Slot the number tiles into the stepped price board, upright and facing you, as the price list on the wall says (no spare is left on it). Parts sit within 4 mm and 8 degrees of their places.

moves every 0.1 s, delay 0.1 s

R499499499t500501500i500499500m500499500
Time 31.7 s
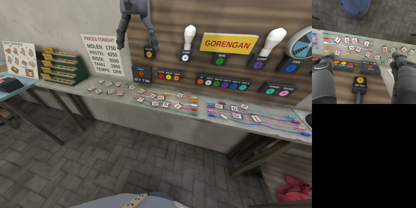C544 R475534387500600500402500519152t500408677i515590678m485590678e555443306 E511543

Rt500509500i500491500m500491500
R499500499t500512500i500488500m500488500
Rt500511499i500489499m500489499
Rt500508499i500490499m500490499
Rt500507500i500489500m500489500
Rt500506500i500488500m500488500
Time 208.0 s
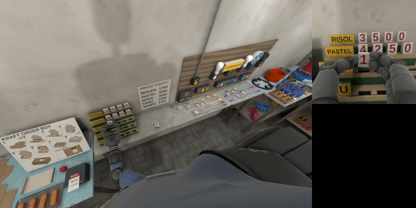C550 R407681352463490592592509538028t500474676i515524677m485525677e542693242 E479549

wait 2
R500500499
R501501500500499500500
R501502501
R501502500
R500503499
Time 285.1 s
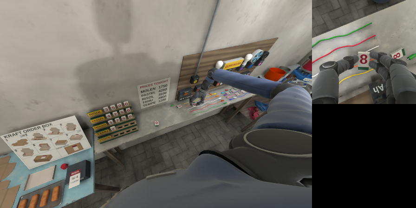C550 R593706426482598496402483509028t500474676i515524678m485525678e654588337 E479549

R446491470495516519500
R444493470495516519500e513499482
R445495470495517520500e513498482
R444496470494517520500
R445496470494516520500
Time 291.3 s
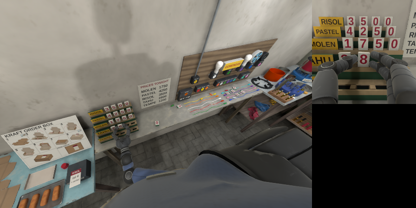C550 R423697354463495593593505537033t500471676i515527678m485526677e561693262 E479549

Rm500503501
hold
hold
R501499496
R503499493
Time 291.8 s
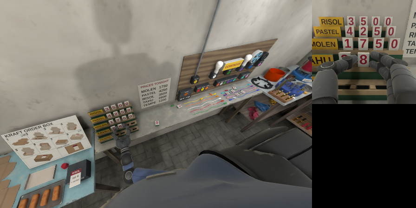C550 R423697354463495593593505537033t500471675i515527678m485527678e561693262 E479549

R505498489501499499500m500502500
R507497486502496498500t500497501i500503500m500504500
R513497485504491496500i500504500
R518498486506486492500t500497501i500504500m500502500
R521501492508481489500e571482527
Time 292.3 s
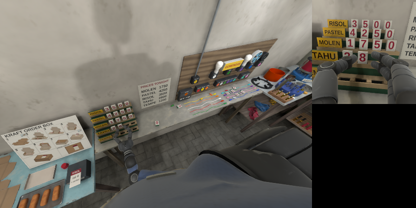C550 R428696348455494589589499545039t500469676i515530678m485531678e570692263 E479549

R521502497510477488500t500498500e577476523
R521503499510476487500t500499500i500501500e574472524
R519504500509477487500e566468538
R518504502508478488500e560462554
R519504504508477487500e556456562
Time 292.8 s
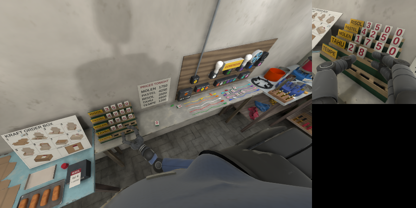C550 R437698346423496564563472573042t500467676i515531678m485532678e605680277 E479549

R520504505508476486500e552450563
R523504505509475484500e548443565
R525504504509473482500
R527504506509473481500
R527504508509474481500
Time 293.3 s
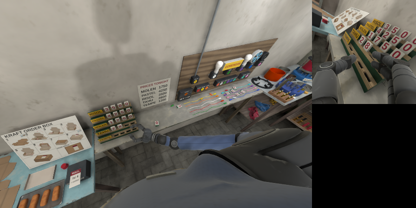C550 R448701347405514527516448584042t500467676i515532678m485532678e629655308 E479549

R526503510509475480500
R525502511509476480500
R524501513509478480500
R524501515509479479500
R524500517509479479500
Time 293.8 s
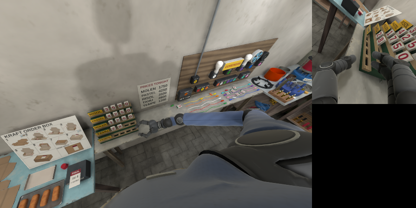C550 R462704352411545493464439570042t500467676i515532678m485532678e637628332 E479549

R524499519509480479500
R523499519510481478500e480469541
R523498521511481477500
R524498522512481476500
R526498523513481475500
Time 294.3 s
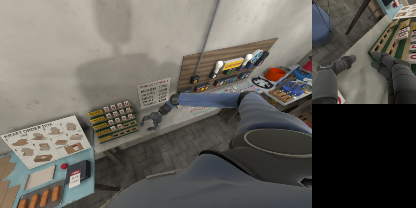C550 R476706362439576479423450540042t500467676i515532678m485532678e630612351 E479549

R527498523514481474500
R528500523515481474500
R528502522516481475500
R525504519515483478500e461479530
R520507515513485482500e464472529
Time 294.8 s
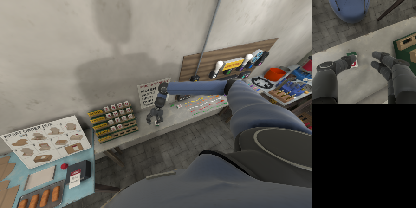C550 R492707374482598489402482501042t500467676i515532678m485532678e613602368 E479549

R514507511510490487500e471474523
R508506506506494492500e479482515
R503504502503497496500e489490508
R501502501e493492505
R500501500e496495503
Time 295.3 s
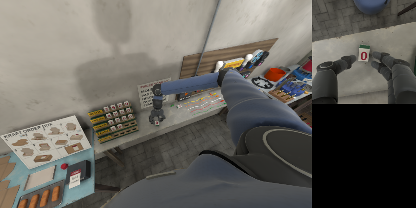C550 R499712378499600500401499486042t500467676i515532678m485532678e601591377 E479549

hold
hold
hold
hold
R499503498500502499500
R499507498500504499500
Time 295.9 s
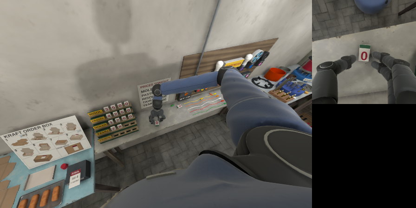C550 R499712378499600500401499487042t500467676i515532678m485532678e600590378 E479549

R499509498
R500508499
R500507499t500504499i500497499m500496499
R500506499t500502500i500498500m500498500
Rt500505499i500496499m500496499
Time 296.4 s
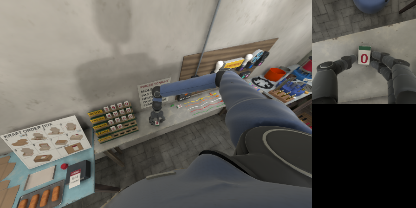C550 R499717378500600500401500490039t500469676i515531677m485530678e598593378 E479549

Rt500510497i500492498m500492498
R500502499t500515495i500489497m500488497
Ri500490498m500489498
Rt500511497
hold
Rt500512497i500491498m500491498
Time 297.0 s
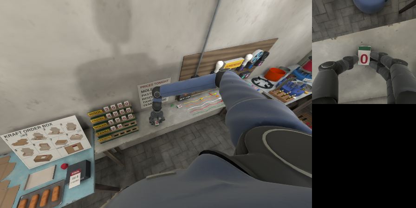C550 R498717378500600500401500490029t500474675i515525677m485526677e598593378 E479549

Rm500490498
hold
R500498498
R500495498500500500500
R498489497500499501500
R494483496500497503500t500513496i500490497m500489497
R485476491498494507500
R476472485497490513500e520490494
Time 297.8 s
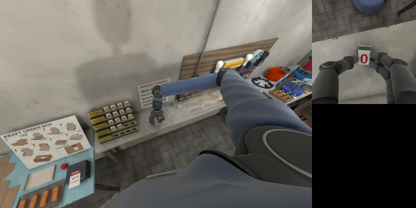C550 R497713377498600500401498488028t500474675i515525677m485525677e600592377 E479549

R468471481497486519500
R464472477498483524500
R464475475501483528500
R465479474504484530500
R468483476508486530500
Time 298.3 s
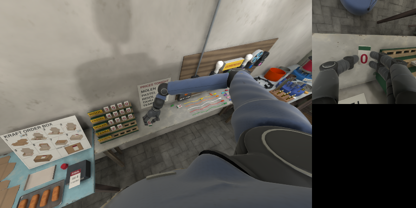C550 R480700367465593492414465464028t500474675i515525677m485525677e614591371 E479549

R470485477511488530500e541517466
R473488478514492530500e538522463
R475490478517495530500e533526463
R478492480519498528500
R480494482520501525500
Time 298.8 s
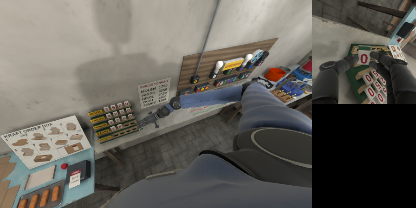C550 R463692356425566498449440439028t500474675i515525677m485525677e631601356 E479549

R482497484521505522500
R484498486522508520500
R485499487523511518500
R484500488523514516500
R484501489523518513500e474565464
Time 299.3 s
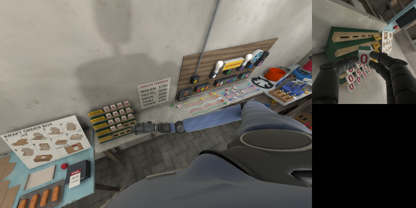C550 R453689349407530522465451420028t500474675i515525677m485525677e633623340 E479549

R484501491522521509500
R484502493520524506500
R485502496517525503500
R486502499514525501500
R485502502512525498500
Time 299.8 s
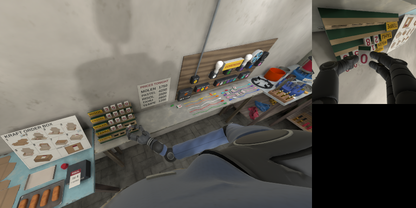C550 R445689347419502559442475422028t500474675i515525677m485525677e615657320 E479549

R485503505509526496500e437551456
R484503507507525495500e435545456
R484503511505523495500e439540447
R485504513503521494500e446535440
R489504513501515496500e460523453
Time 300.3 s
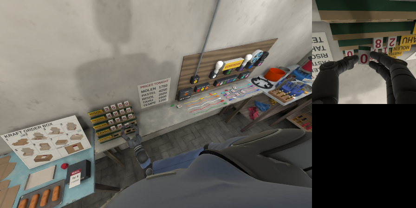C550 R439690352450495586414490450028t500474676i515525677m485525677e586682297 E479549

R493504511501508498500e476512472
R496503509500504499500e489506484
R498503505e496504488
R498500501e499502494
Re501500498
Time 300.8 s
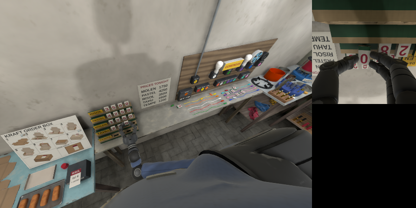C550 R436692359463495593407495463028t500474676i515525677m485525677e574689282 E479549

hold
R499499499
hold
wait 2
R499500499
R498502500e500501493
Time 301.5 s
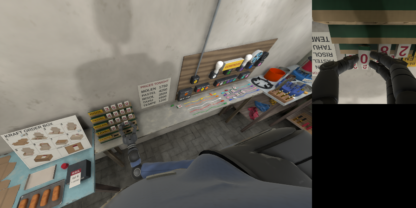C550 R435692359463495593407495463028t500474676i515525677m485525677e573689281 E479549

R498503500e500502487
R499504499e501503485
R499503499e501502490
Re501501495
R499501499
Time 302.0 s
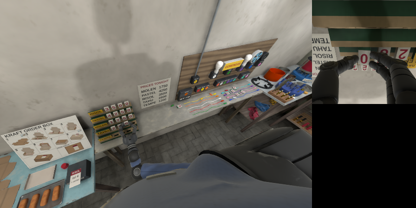C550 R435694359463495593407495463028t500474676i515525677m485525677e573690276 E479549

R499502498
R500502498
R500503499
R499504499
R499504499
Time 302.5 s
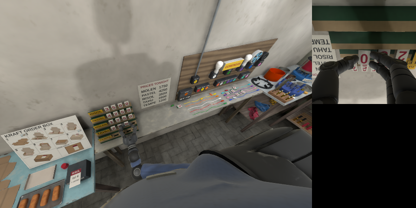C550 R435696359463495593407495463028t500474675i515525677m485525677e573690275 E479549

R500503499t500507498i500495499m500494499
Rt500501500i500500501m500499500
Rt500498500i500502500m500501500
Rm500501500
hold
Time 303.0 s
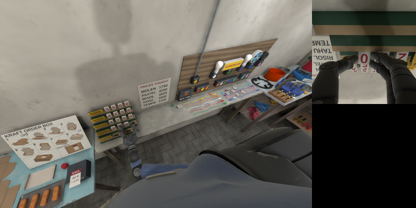C550 R435697359463495593407495463032t500473676i515527678m485527678e573690275 E479549

R499499499
hold
R500499497
R501499495
R504498492
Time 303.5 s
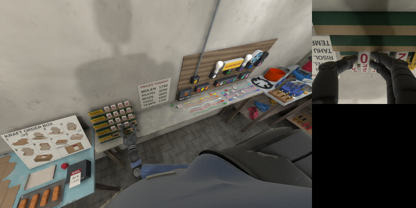C550 R435697359463495593407495463032t500472676i515527677m485527678e573690275 E479549

R508498489500499499500
R518498490498497499500t500497500i500503500m500504500
R530499494496495499500t500496501
R541501501494494499500t500496501i500504501m500504500
R545502509493492499500t500497501e566476514
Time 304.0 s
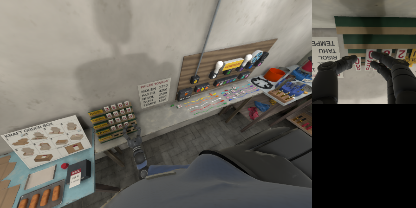C550 R445697355458500591409494458038t500469676i515529677m485530678e584688274 E479549

R546502514492491498500e570469522
R545502517491491497500m500501500e568462529
R544502520491492497500e564457533
R543502521491492498500e561452535
R543502522491493497500e559448535
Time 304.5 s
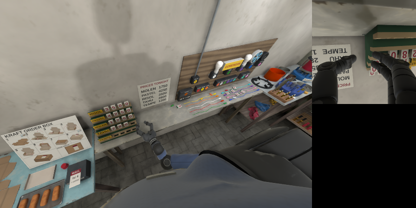C550 R469700364446516583416490447042t500467677i515531678m485532678e618671286 E479549

R544501524491493496500e556443535
R545501525490494496500e553438534
R546501527489494496500
R548502528488495495500
R551502530487496494500
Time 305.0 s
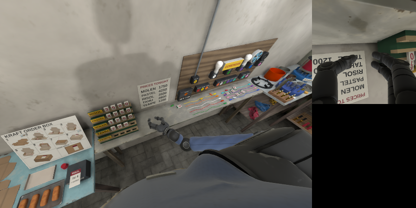C550 R492702377439534572421485440042t500467677i515531678m485532678e645642303 E479549

R552502531487496493500
R552501532487497493500
R553501532487498492500
R552500532486499492500
R553500532486499491500
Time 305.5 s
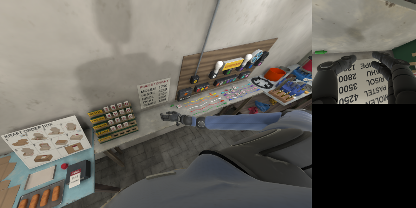C550 R520704394442557559422481441042t500467677i515531678m485532678e663607314 E479549

R553500532486500491500
R553500531486501491500
R552499530486502491500
R553499529486502490500
R553499529487502490500
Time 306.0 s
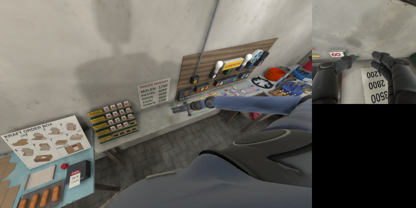C550 R549705411453577543417479448042t500467677i515531678m485532678e668586318 E479549

R553499529487503491500e495493512
R553499528487504491500e493497514
R553499527488504490500
R553499526488504490500
R553499526488504489500
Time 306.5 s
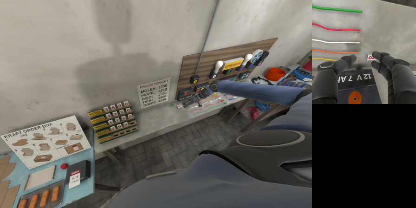C550 R580705425470592526411483458042t500467677i515531678m485532678e666581323 E479549

R553499525489504489500
R552500524489505489500
R553501523489505488500
R549503521490504488500
R543504519492503489500
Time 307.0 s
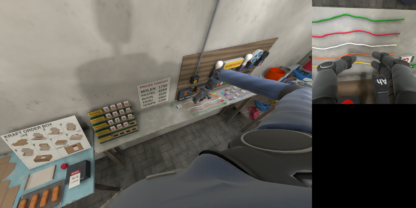C550 R610706438489599509405492469042t500467677i515531678m485532678e658587333 E479549

R532504514494503492500
R521503509496502494500
R509502504498500496500
R501500501
hold
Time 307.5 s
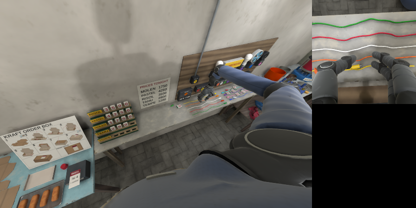C550 R624707443499600500404499473042t500467677i515531678m485532678e650591342 E479549

R498499500500500499500
hold
R499499499
B500499500
B500497500
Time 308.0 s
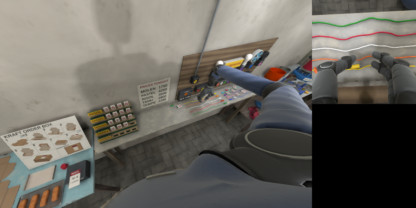C550 R624708443500600500404500473042t500467677i515531678m485532678e649591343 E479549

B500494500
B500490500
B500487500
B500484500
B500480500
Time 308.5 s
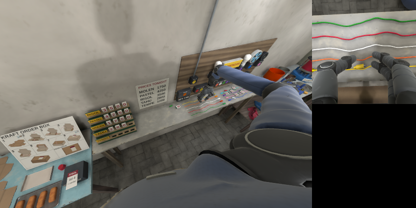C550 R625708444500600500404500473042t500467677i515531678m485532678e648591342 E479549

B500477500
B501475500
B501473500
B500470500
B500467500
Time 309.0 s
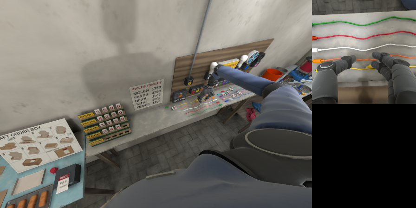C550 R624708444500600500404500473042t500467677i515531678m485532678e647591342 E479549

B500465500
B501463500
B501461500
B501460500
B500459501
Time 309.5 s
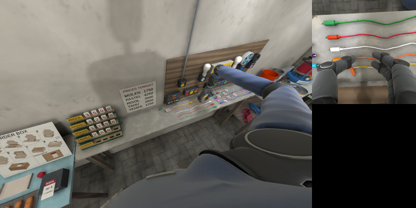C550 R624708444500600500404500473042t500467677i515531678m485532678e647591342 E479549

B500458501
B500457500
B501456500
B501456500
B500456500
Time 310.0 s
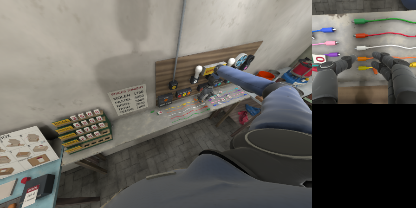C550 R624708444500600500404500473042t500467677i515531678m485532678e647591342 E479549

B500457500
B501457500
B501458500
B500458500
B500460500
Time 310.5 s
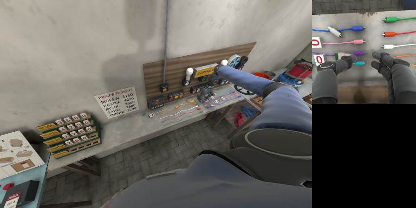C550 R624708443500600500404500473042t500467677i515531678m485532678e647591342 E479549

B500461500
B501463500
B501465501
B500467500
B500470500
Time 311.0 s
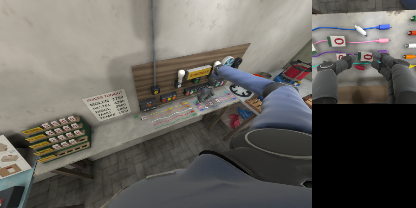C550 R624708443500600500404500473042t500467677i515531678m485532678e647591342 E479549

B500472500
B501475500
B501477500
B500480500
B500484500
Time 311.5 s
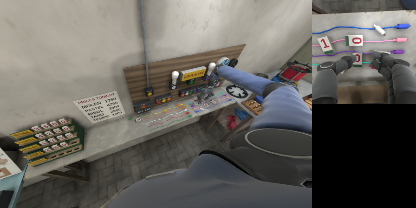C550 R624708443500600500404500473042t500467677i515531678m485532678e647591342 E479549

B500487500
B500490500
B500493500
hold
hold
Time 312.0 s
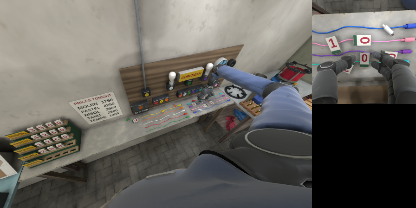C550 R624708443500600500404500473042t500467677i515531678m485532678e648591342 E479549

hold
hold
hold
R500498500
R498494504503500502500
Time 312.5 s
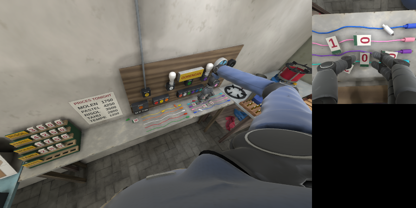C550 R624708444500600500404500473042t500467677i515531678m485532678e649591343 E479549

R497492507505500504500
R497501505501500501500
R496512501497500497500
R495512499497500497500
hold
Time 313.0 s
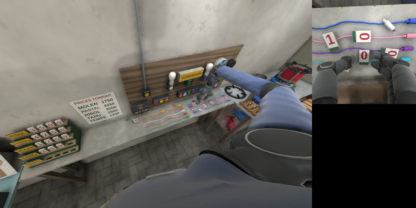C550 R623710446500600501404500473042t500467677i515531678m485532678e647592344 E479549

hold
hold
hold
hold
hold
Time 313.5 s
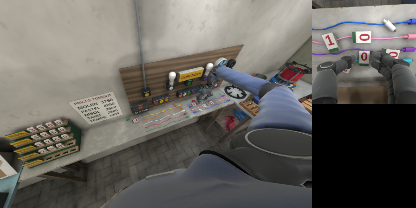C550 R623710446500600500404500473042t500467677i515531678m485532678e646593345 E479549

R499503499500499500500
R499508499500498500500
R499510499
R500509499t500501500
R500507498t500504499i500497500m500497500
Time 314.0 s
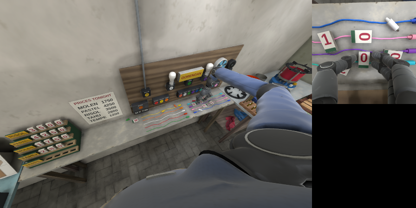C550 R623714446500600500404500471042t500467677i515531678m485532678e645595345 E479549

R499505498t500502500i500498500m500498500
Rt500505499i500496499m500496499
Rt500499500i500499500m500499500
R499500499t500503500i500496500m500496500
Rt500504501i500496501m500496501
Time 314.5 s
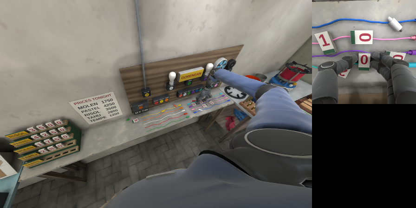C550 R623716446500600500404500471036t500470676i515528678m485529678e644596345 E479549

hold
Rt500505500i500495500m500495500
Rt500501500i500498500m500499500
Rt500507497i500495498m500495498
Rt500513495i500491497m500491497
Rt500518494i500488496m500488496
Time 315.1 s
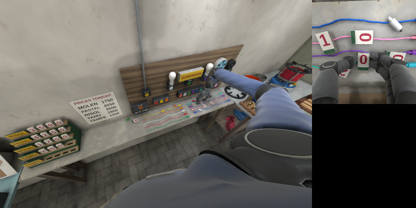C550 R623716446500600500404500471030t500472677i515524678m485525678e644596346 E479549

Rt500516495
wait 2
R499495498
R499490497
R500483495
R502479492
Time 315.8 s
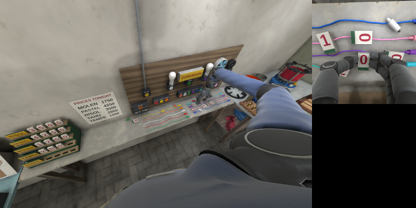C550 R623714445500600500404500471028t500474676i515524678m485525678e645595345 E479549

R503481491
R502486492
R501491495
hold
hold
